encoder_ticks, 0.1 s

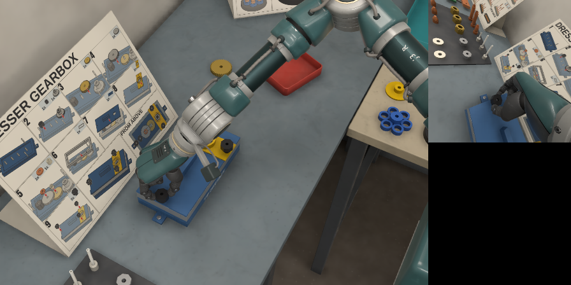R joints 106 29 -126 99 74 -28 40, 569 7 73, 0 -1 -100, 73 69 -1, 13, tips 16 26 124, 16 63 126, 7 45 63, -10 42 56, -22 42 51. Torso joints 700. Base. Camera 171 486 1043, 30 -53 -79, -87 -50 0
3253,2375,618,3180,2893,1724,2501,13,16,26,124,16,63,126,7,45,63,-10,42,56,-22,42,51,700,0,0,2048

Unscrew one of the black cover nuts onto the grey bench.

3221,2393,657,3133,3116,1738,2142,0,17,45,119,18,46,120,7,45,63,-10,43,56,-22,42,51,699,0,0,2048
